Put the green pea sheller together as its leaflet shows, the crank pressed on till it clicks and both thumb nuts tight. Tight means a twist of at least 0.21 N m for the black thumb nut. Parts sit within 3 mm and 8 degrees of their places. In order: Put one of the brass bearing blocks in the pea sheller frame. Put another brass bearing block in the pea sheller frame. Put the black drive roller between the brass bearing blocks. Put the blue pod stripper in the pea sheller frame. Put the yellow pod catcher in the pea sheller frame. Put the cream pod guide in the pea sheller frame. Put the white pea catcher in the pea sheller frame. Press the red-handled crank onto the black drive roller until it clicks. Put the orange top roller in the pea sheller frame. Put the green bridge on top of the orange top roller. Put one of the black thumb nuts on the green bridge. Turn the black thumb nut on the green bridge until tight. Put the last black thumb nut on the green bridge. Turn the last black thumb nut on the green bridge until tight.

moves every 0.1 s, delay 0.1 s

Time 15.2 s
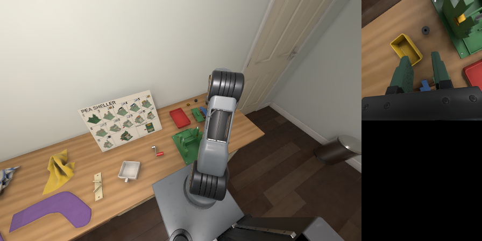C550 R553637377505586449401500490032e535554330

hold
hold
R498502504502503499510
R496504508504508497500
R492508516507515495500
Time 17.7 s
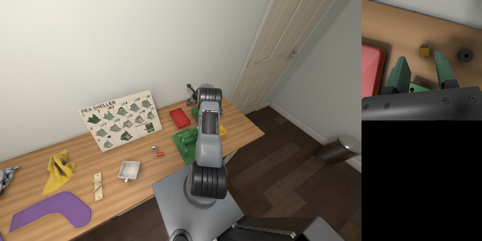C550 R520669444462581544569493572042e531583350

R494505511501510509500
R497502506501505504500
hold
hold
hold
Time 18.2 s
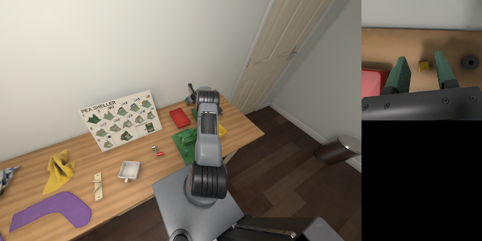C550 R517671448460577550578500562042e530588352

R501504500
R500509500
R500515500500501501500
R500518500
R500516500500500500500
R500512500
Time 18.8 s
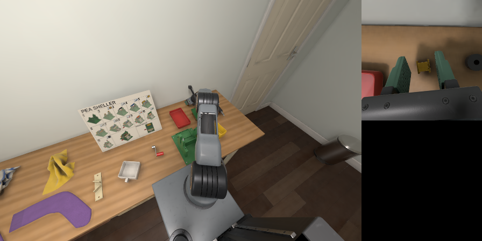C550 R517677448460576551579500562042e530592353

R500506500
hold
hold
R500500500500500500460
R500500500500500500460
R500500500500500500460
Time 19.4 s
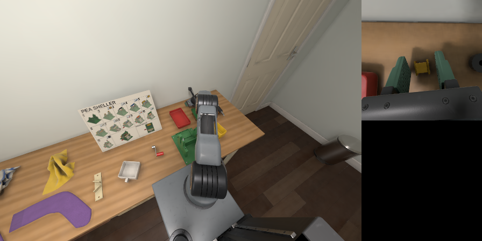C550 R517680448460576551579500562042e530594354

hold
R500500500500500500465
hold
hold
hold
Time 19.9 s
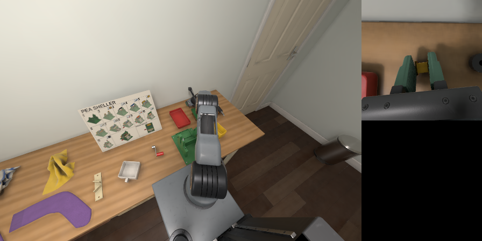C550 R517680448460576551579500562022e530594354

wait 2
R500493500
R500486499500499499500
R499481494500496497500
R498481487500492493500
R496483476499485486500
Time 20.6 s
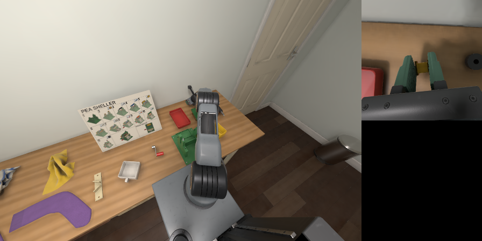C550 R517674446461578549576497565022e530590352

R495486466499478481500
R494487460498472479500
R495487457497470479500
R494487455496468480500
R494487455494467481500
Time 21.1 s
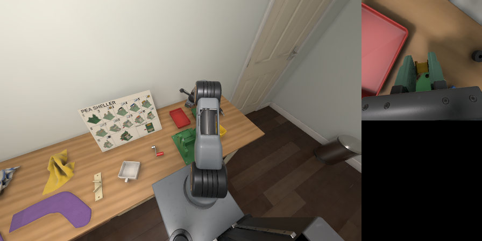C550 R514667427472591531535479591022e526572345

R495486455493466483500
R495486455492465485500
R494485455491465486500
R494486455490464488500
R494486454489464490500
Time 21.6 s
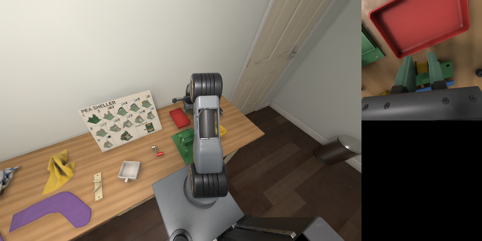C550 R511659403488599505468491594022e521558335

R495485455488465492500
R495484455487465494500
R494485455485464496500
R494485455484464498500
R494484455483465499500
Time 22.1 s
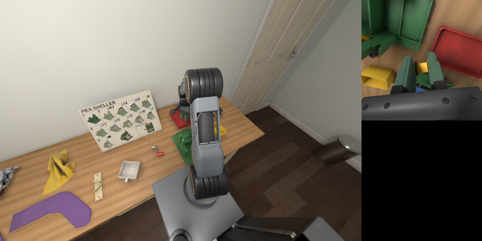C550 R508651379504598480417515554022e516549326

R495483455482466501500
R495484455481467503500
R494484455479467505500
R494483455478468506500
R494484460480472507500
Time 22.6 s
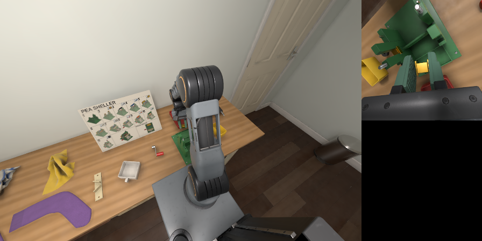C550 R505642355520587455402517490022e512543317

R495487464481476507500
R497496474486484505500
R498505484491490503500
R499511493495495502500
R499513498
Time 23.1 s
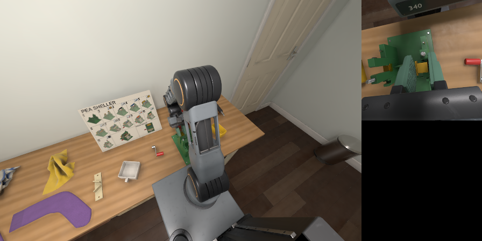C550 R503640340529577443410501456022e510542313

R500509500
hold
R500500500
hold
hold
hold
